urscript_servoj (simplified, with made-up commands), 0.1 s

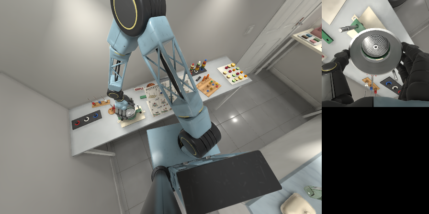R joints -24 41 24 121 -39 25 -67, 448 378 161, -1 0 -100, -83 56 0, 132, tips 0 -79 177, 30 70 179, 0 76 177, -30 69 179. Torso joints 702. Base. Camera 1 189 983, 44 -10 -89, -22 -97 0
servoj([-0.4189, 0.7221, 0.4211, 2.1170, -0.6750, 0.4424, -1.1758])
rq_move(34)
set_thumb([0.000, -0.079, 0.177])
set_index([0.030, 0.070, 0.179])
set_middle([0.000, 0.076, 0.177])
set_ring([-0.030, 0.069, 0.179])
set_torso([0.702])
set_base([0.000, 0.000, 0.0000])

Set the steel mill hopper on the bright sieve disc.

servoj([-0.4445, 0.7505, 0.3920, 2.1100, -0.6969, 0.4191, -1.1539])
rq_move(59)
set_thumb([0.000, -0.069, 0.179])
set_index([0.030, 0.067, 0.179])
set_middle([0.000, 0.066, 0.179])
set_ring([-0.030, 0.066, 0.179])
set_base([0.000, 0.000, 0.0003])
